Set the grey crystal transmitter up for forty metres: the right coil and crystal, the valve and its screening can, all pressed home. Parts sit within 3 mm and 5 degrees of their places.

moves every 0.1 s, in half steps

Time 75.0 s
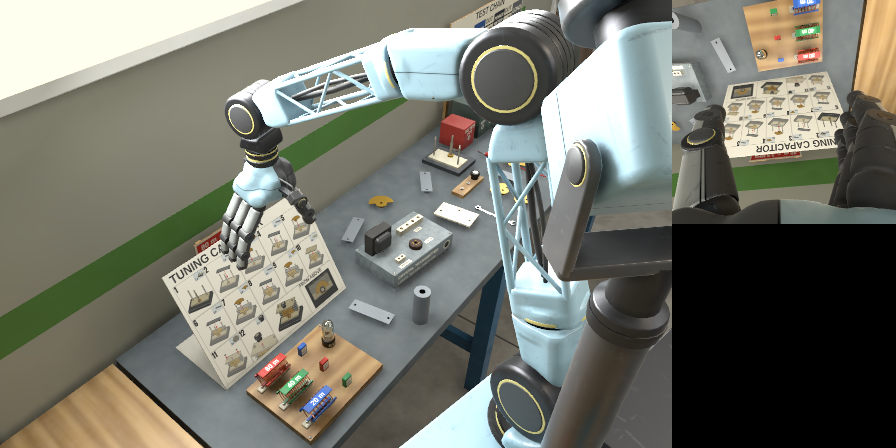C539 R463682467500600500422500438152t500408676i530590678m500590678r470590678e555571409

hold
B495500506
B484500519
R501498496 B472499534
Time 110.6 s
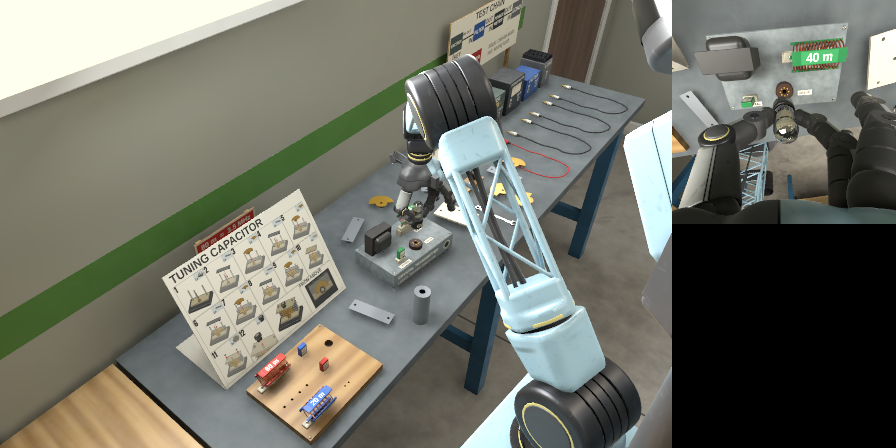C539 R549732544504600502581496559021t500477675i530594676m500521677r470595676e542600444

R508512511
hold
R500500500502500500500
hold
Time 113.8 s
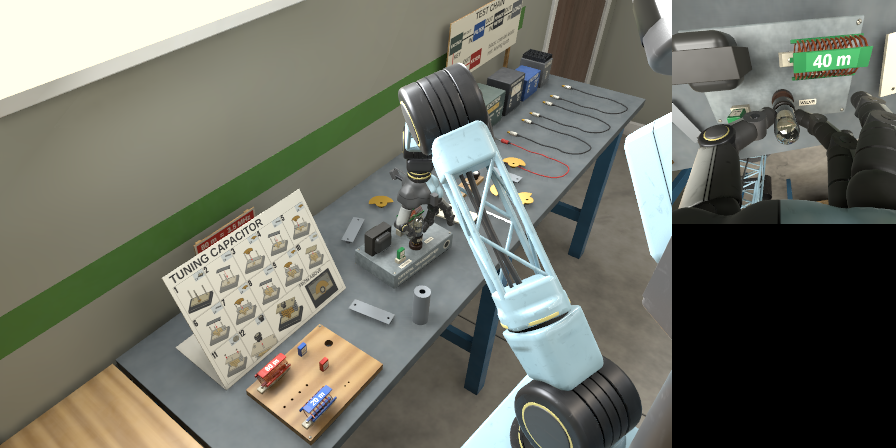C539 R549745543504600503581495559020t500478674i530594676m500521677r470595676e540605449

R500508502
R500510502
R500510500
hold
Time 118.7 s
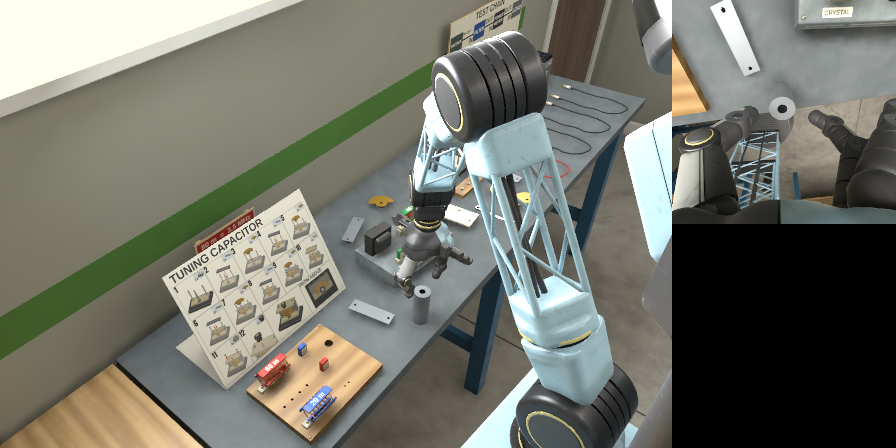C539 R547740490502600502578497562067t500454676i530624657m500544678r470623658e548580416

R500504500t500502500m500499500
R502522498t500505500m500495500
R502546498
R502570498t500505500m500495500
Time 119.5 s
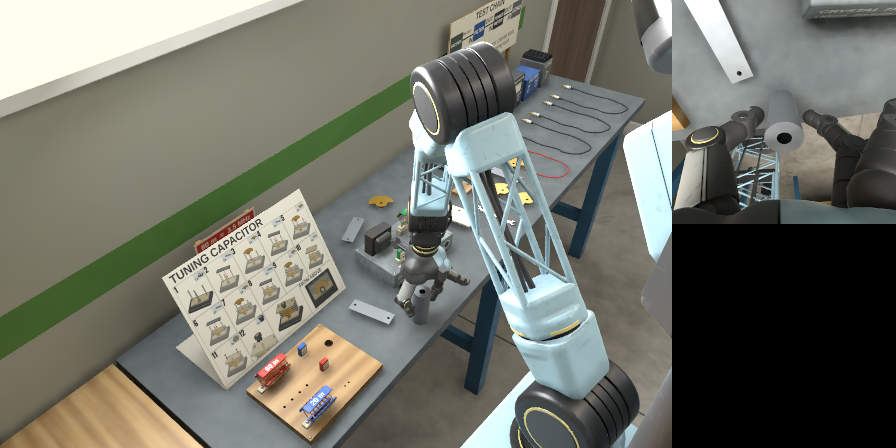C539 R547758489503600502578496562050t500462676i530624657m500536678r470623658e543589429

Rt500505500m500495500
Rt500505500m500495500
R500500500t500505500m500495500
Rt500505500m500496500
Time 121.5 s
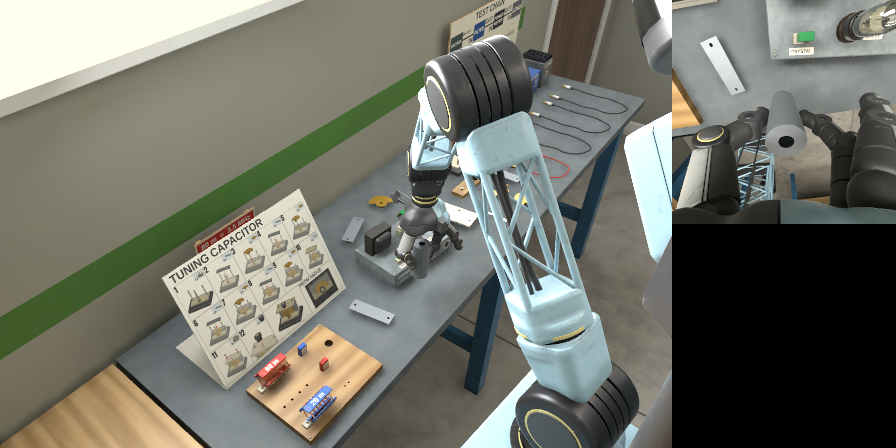C539 R547734508503600502579497562034t500470675i530604673m500528677r470602673e546584422

R501438583500502500500r500497501
R502442585500502500500i500501499r500496502
R503450591500502500500
R506460595500502500500i500500499r500496502
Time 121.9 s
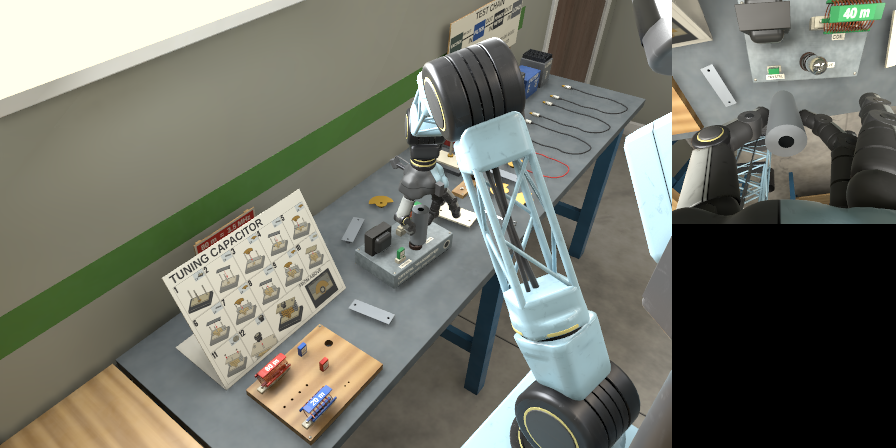C539 R547722526503600502580497560034t500470675i530604672m500528677r470598675e546587428

R507476592500502500500i500497501r500497501e485536552
R510488586i500496502
R508496564i500494503r500498500
R507500539
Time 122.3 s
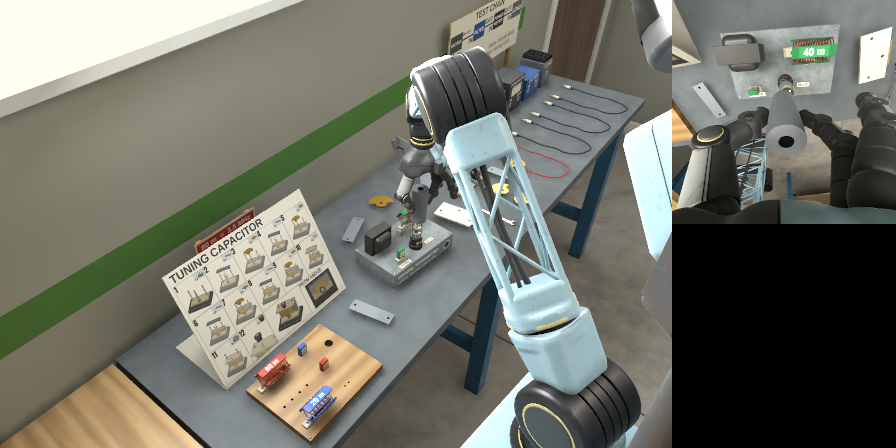C539 R549720542503600501580497560034t500470675i530599675m500528677r470595676e544595439

R503500518
Ri500497501
hold
R500500498502500500500
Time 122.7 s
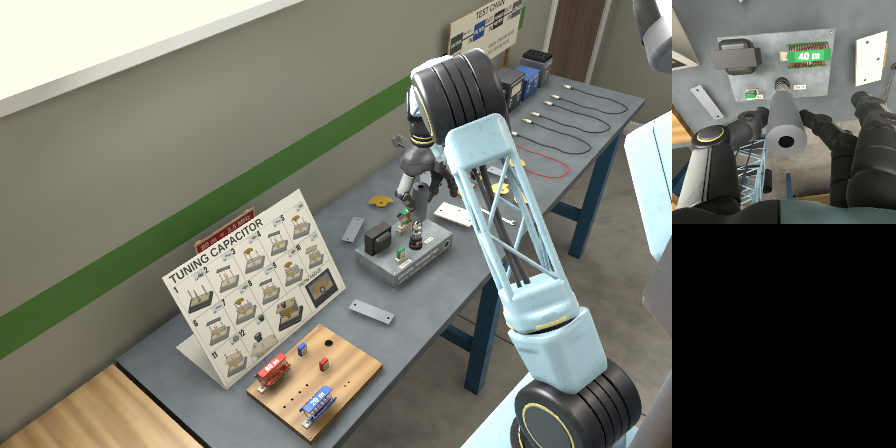C539 R549720544503600502580497560034t500470675i530595676m500528677r470594676e544596440

hold
hold
R500520500
R500542502
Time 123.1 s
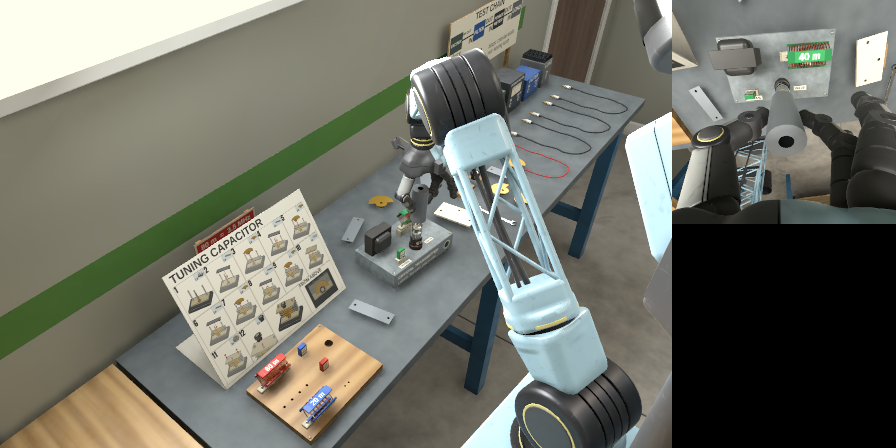C539 R549723544503600502580496560034t500470675i530595676m500528677r470594676e544596440

R498568502
R498580502
R498578500
R500560500
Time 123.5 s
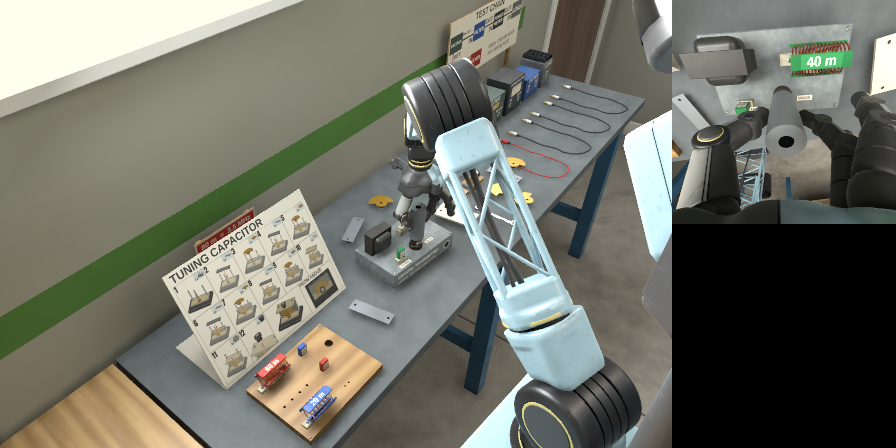C539 R549738544503600502580496560034t500470675i530595676m500528677r470594676e541602447

R500538500
R500520500
R500514498
R500512498
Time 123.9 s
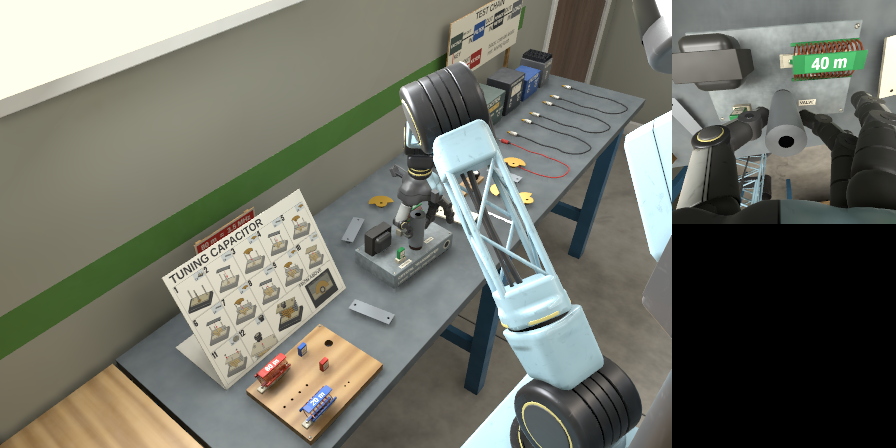C539 R549743544503600502580496560034t500470675i530595676m500528677r470594676e541605449

R500508500
hold
hold
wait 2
R500506500
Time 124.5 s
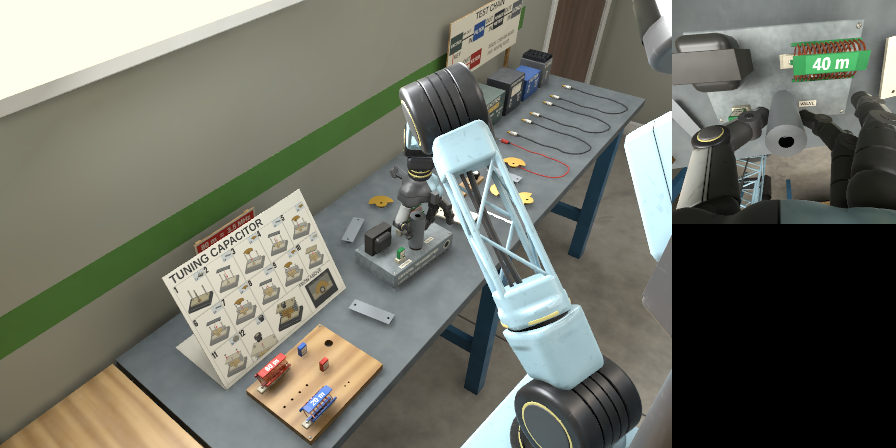C539 R549744544503600502580496560034t500470675i530595676m500528677r470594676e541605450

R500512500
R500518500
R500518500
R500520500
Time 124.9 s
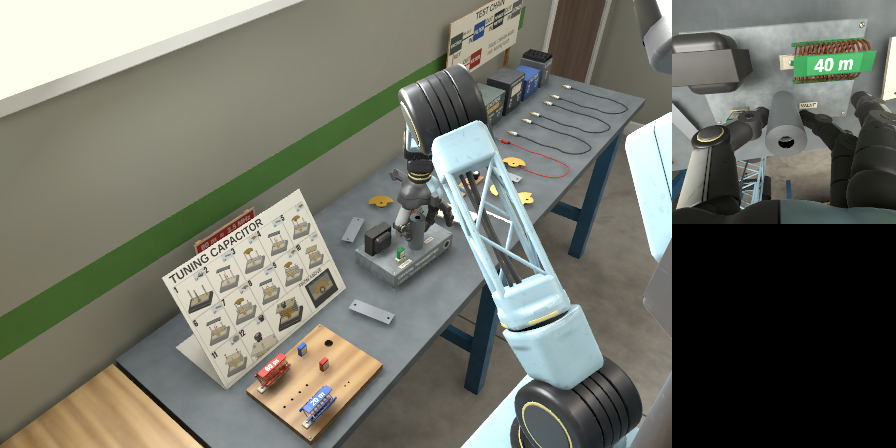C539 R549746544503600503580496560034t500471675i530595676m500528677r470594676e541606451

R500524500
R500526500
hold
R502518500
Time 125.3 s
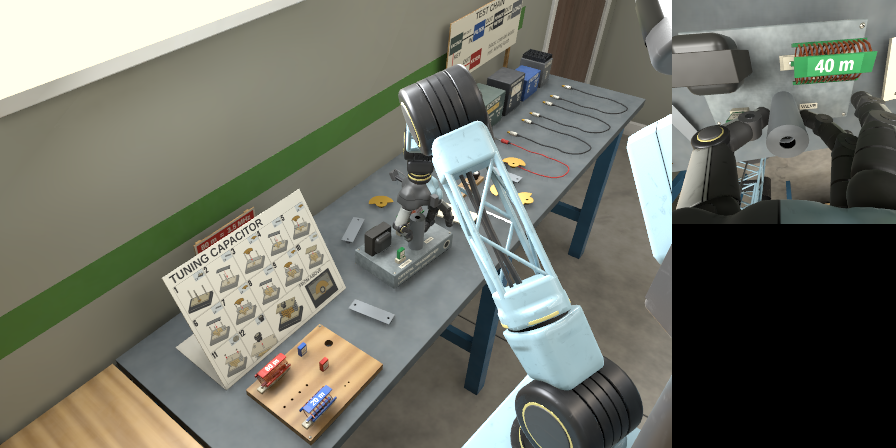C539 R549746544503600503580496560034t500471674i530595676m500528677r470594676e541606451

R502510498
R500506498
R500502500
hold
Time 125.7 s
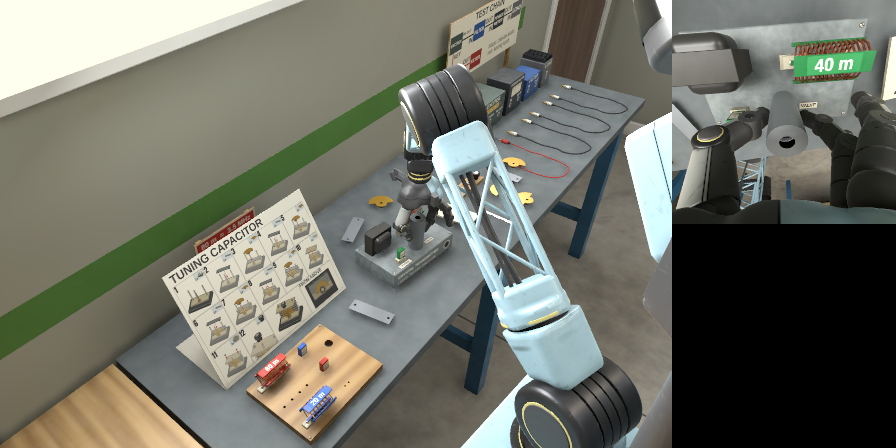C539 R549746544503600503580496560034t500471674i530595676m500528677r470594676e541606450

hold
Rt500526490m500460482
R500506500t500509498m500485496
Rt500499500m500500501
hold
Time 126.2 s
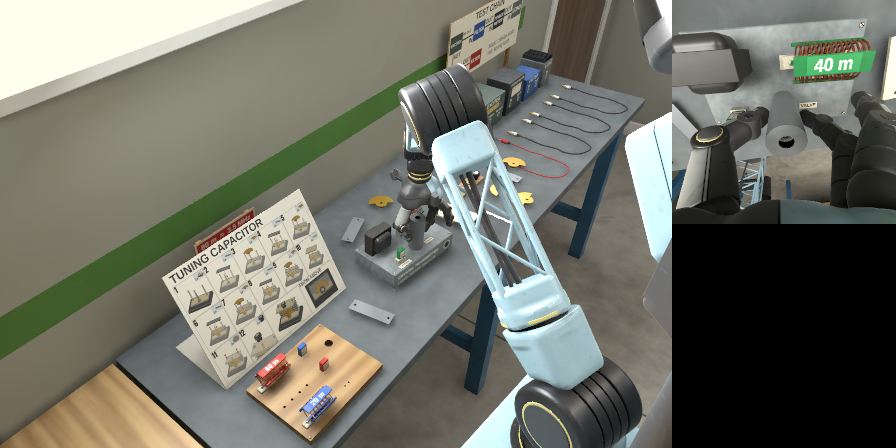C539 R549746544503600503580496560037t500469675i530595676m500530678r470594676e541606450

Rm500501500
Rt500500499
R502498500t500498500i500502499m500502499r500502499
R500492500t500496500m500503499
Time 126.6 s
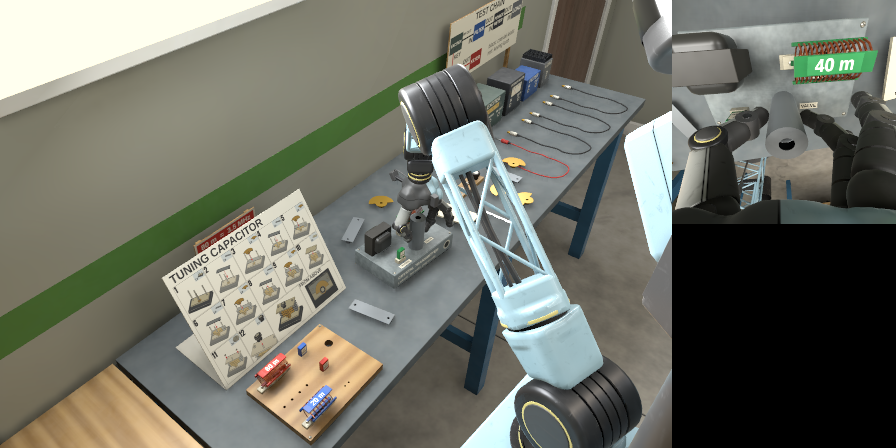C539 R549746544503600502580496560041t500467674i530595676m500532677r470595676e541606451

R500476500
R500456498t500498500i500504498m500502500r500504498
R500432498t500499501i500514493m500501501r500513493
R500422500t500499501i500520488m500501501r500516491
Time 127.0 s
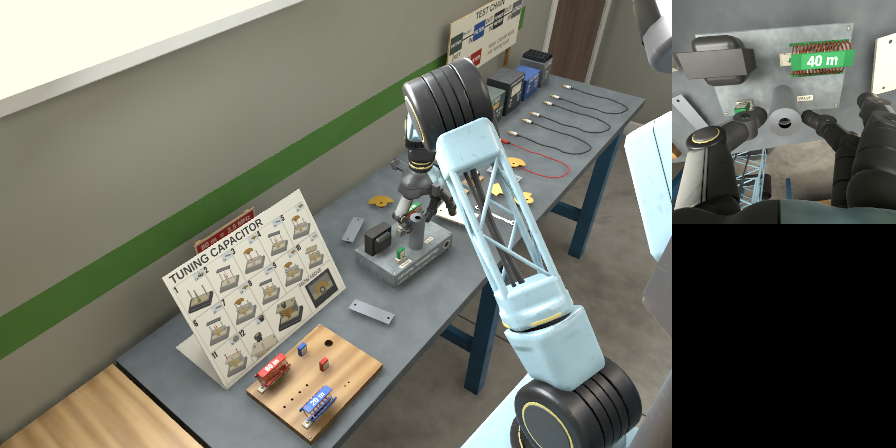C539 R549735544503600503580496560046t500465675i530605671m500534678r470604671e542602447

R500434500t500498501i500518488r500519488
R502456500i500514489r500515490
R500478500i500509493r500512492
Ri500506495r500507495
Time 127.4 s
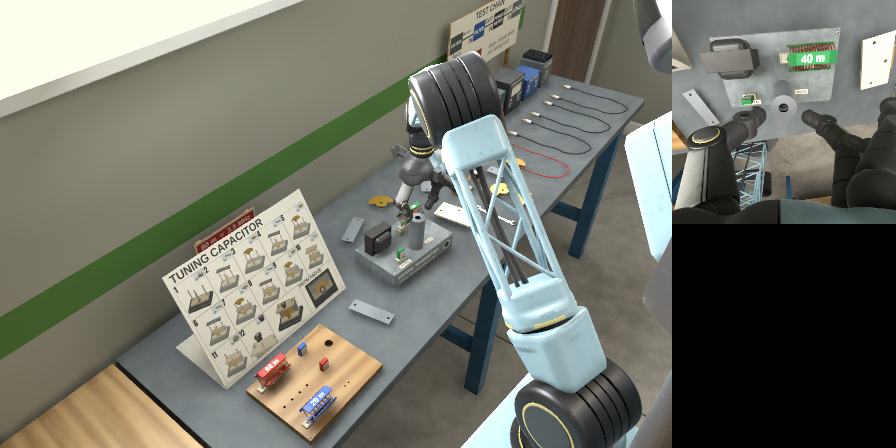C539 R549727544503600503580496560048t500464676i530622659m500535678r470623659e543598443

hold
Rr500501499
Rt500501500i500501499m500499500
R502502500502500498500t500505500m500495500
Rt500508500m500492500
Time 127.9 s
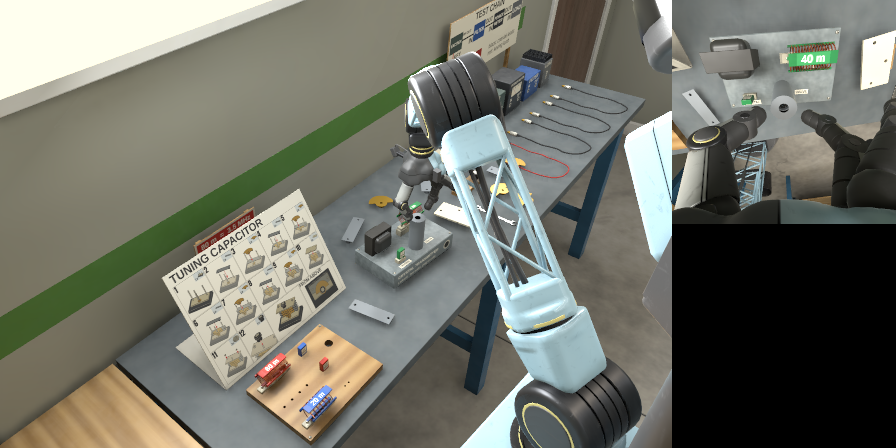C539 R549727544503600503580496560045t500465676i530624657m500533678r470624657e543598443

R500504500501500496500t500511500m500489500
R500504500503500495500t500511500m500489500
R500504498t500511500m500488500
R502502498m500493500
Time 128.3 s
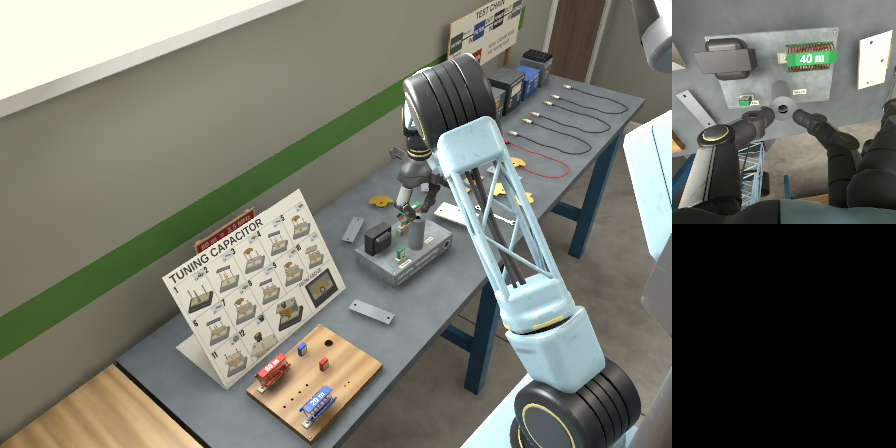C539 R549728544506600504580493560020t500477676i530624657m500520678r470625657e541598442

R502502502t500508497i500498502m500487495r500498502
R500504502t500500501i500501500m500499500r500500499
R500510500t500502501m500499501
R500516500t500502501r500501499
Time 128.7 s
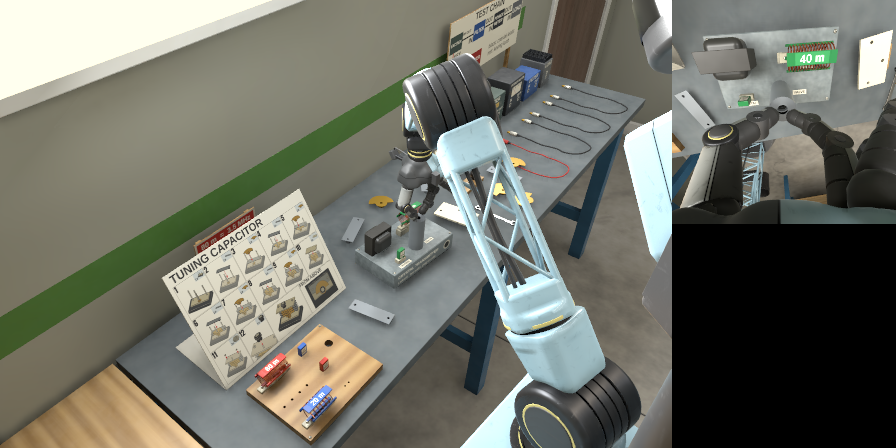C539 R549729544506600505580493560010t500481675i530625657m500514677r470622660e541599442

R500518500t500506498i500499501m500492497r500502498
R502526500t500517492i500497503m500473486r500500499
R502532502t500525487i500493506m500460475r500496504
R505534503t500519491i500491508m500470482r500493505
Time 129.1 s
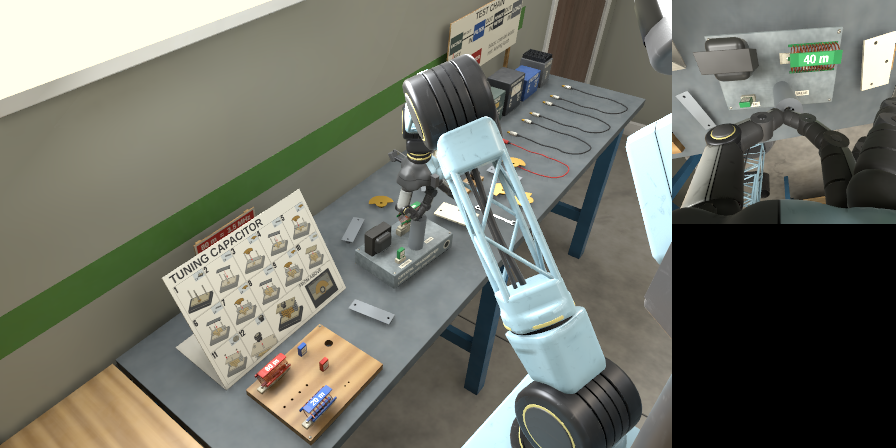C539 R548730543505600504580493560000t500489671i530621660m500506674r470618663e541599443

R507536503t500512495i500491507m500478488r500490508
R507540505t500489505i500507494m500509504r500509492
R507542505t500491505m500510504
Rt500492505m500510504
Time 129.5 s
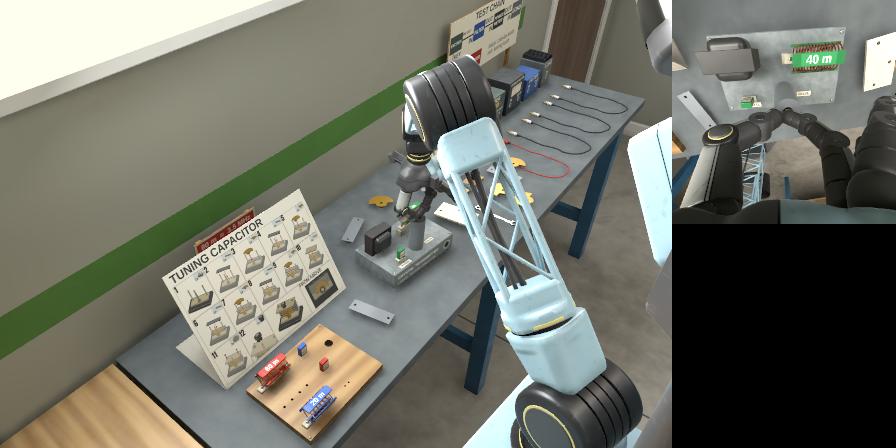C539 R548731543504600504580494560000t500487670i530620661m500508675r470620661e541600443

R507528507t500492505m500508504
R507514507m500506503
R507496507t500493505
R505484503t500495504m500504502
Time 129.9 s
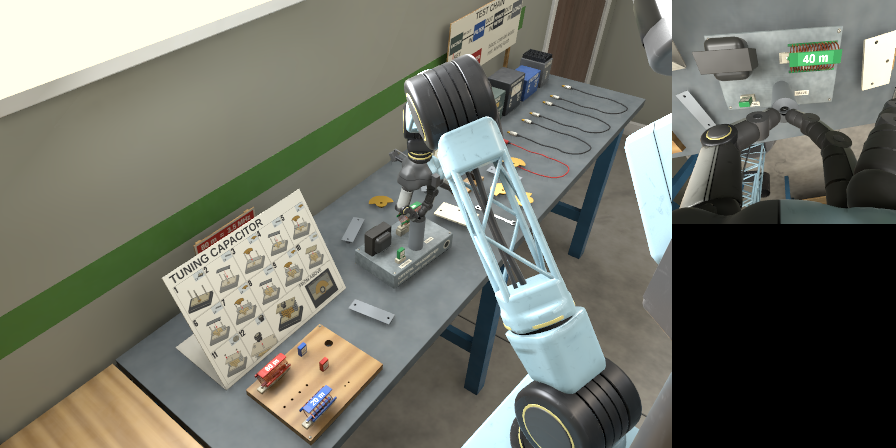C539 R549730544505600504580494560009t500481674i530625657m500514678r470624657e542599443

R502484500t500499502
Rt500502501
R498498500t500504500
Rt500501500m500498500
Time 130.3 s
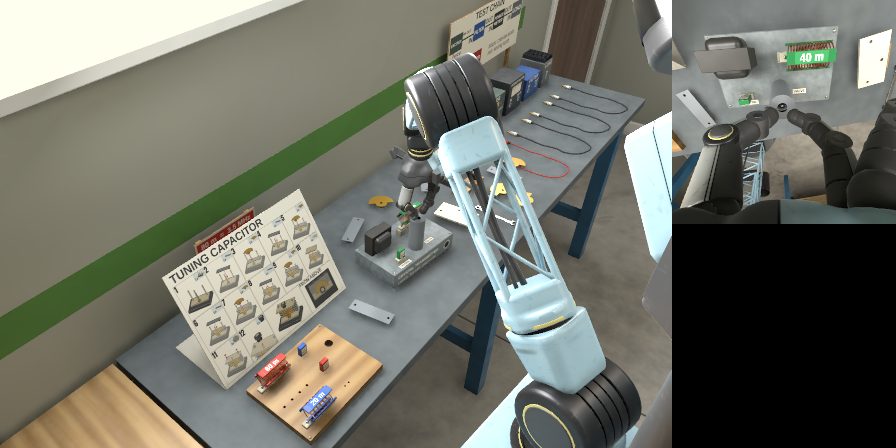C539 R549728544506600504580493560010t500481676i530625657m500514678r470624657e542598442

R500500500t500511495i500498502m500480491r500497503
Rt500501500i500500499m500499500r500501500
R504500499t500503499i500499500m500497499r500500501
R502500500t500499502i500502498m500508503r500501499
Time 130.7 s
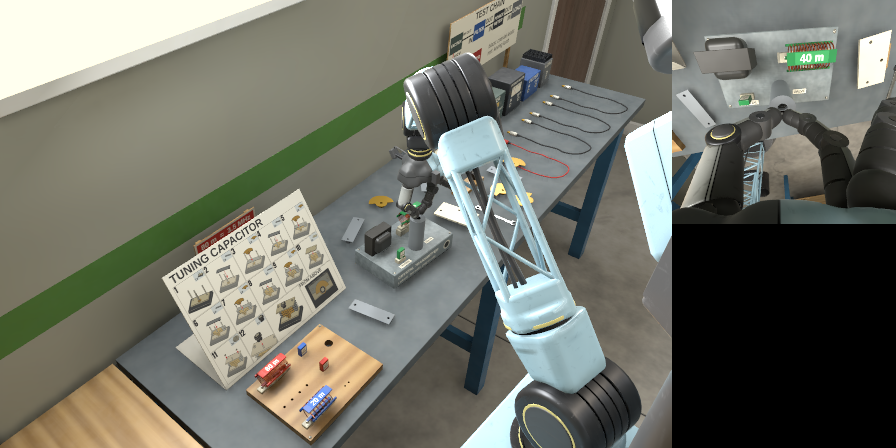C539 R549728544506600505580493560000t500485675i530621660m500508676r470624657e541598442

Ri500503497
Ri500503497
Ri500505496
Ri500503497
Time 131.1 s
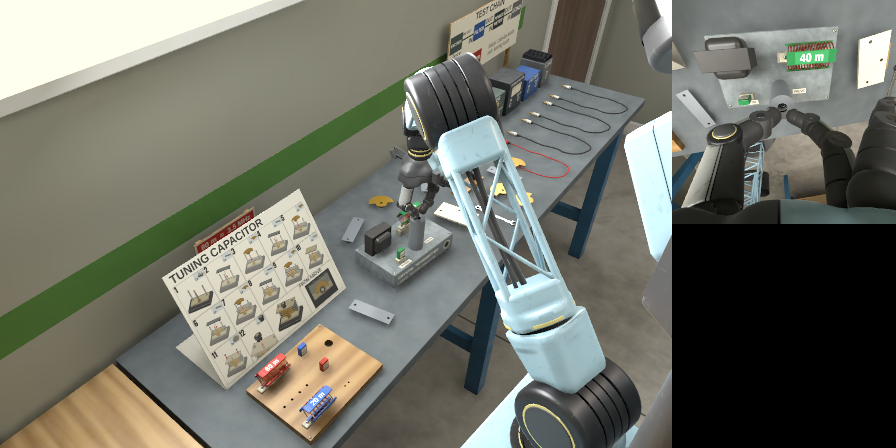C539 R549728544506600505580493560005t500484676i530621661m500513678r470625657e541598442

R507490493t500496500m500504500
R517472481t500493500i500505496m500507500
R529450468t500490500i500503497m500510500
R541432456t500489500m500511500
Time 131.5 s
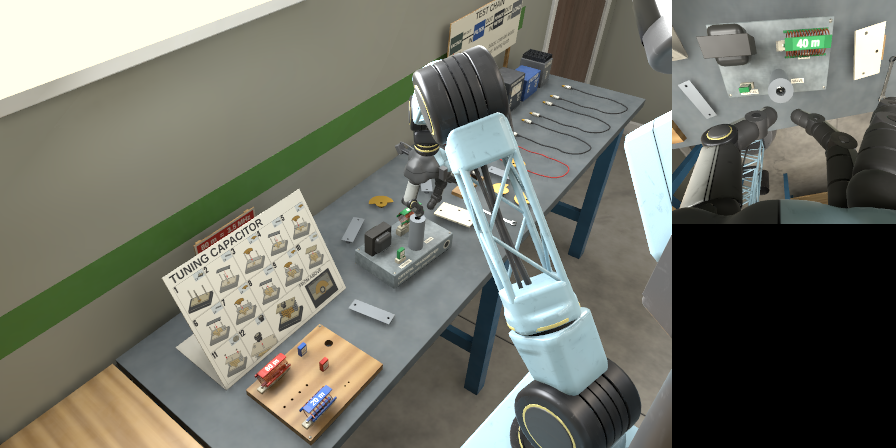C539 R554721539506600505580492560021t500477676i530620661m500521678r470625657e544594437

R541432456t500488500i500505496m500512500
R532446463t500488500i500505496m500512500
R518468478t500488500m500512500
R507488493t500488500i500503497m500511500
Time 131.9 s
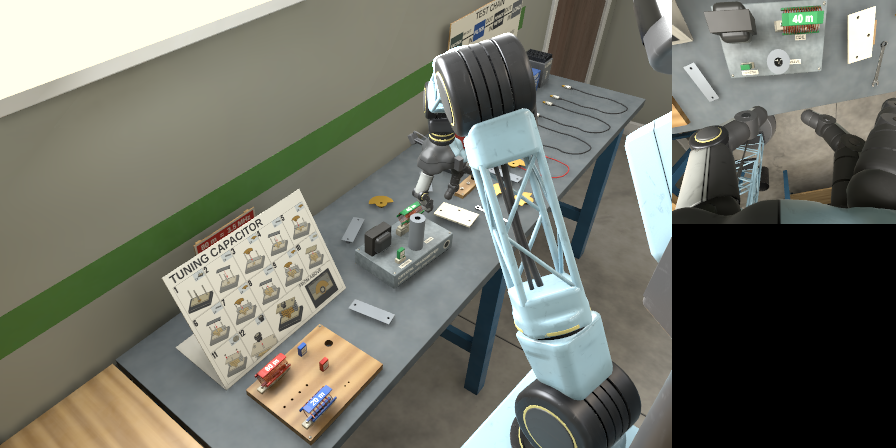C539 R559711533506600505580492560049t500463676i530624658m500535678r470625657e550586428

Rm500508500
hold
hold
hold
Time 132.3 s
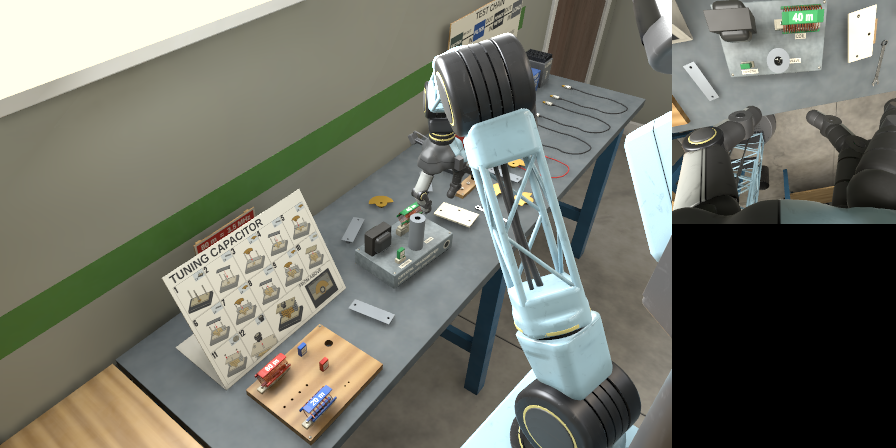C539 R560711533506600505580492560061t500457676i530625657m500541678r470625657e550586428

hold
hold
hold
hold
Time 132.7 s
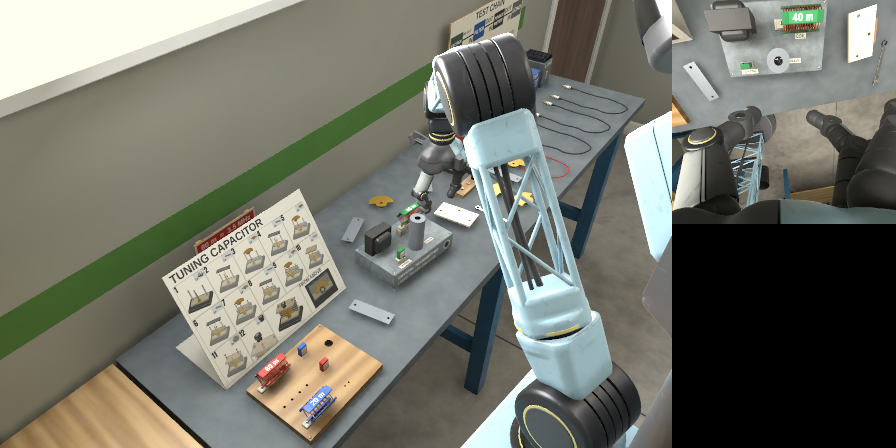C539 R560711533506600505580492560061t500457676i530625657m500541678r470625657e550586428

hold
hold
hold
hold
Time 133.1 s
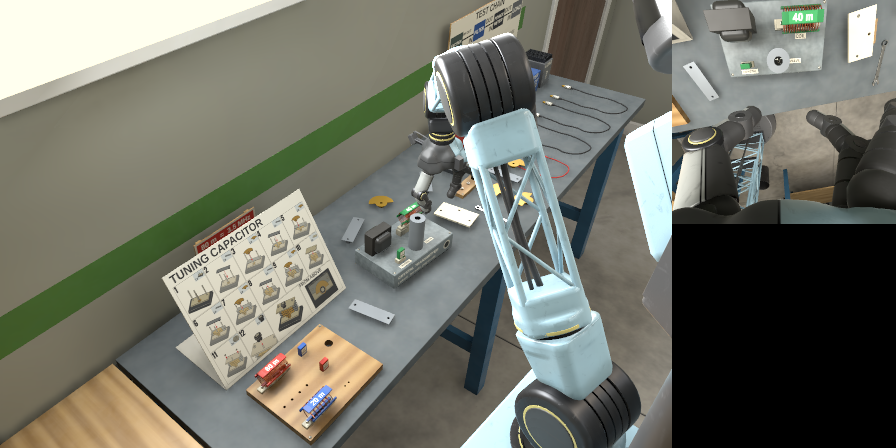C539 R560711533506600505580492560061t500457676i530625657m500541678r470625657e550586428

done
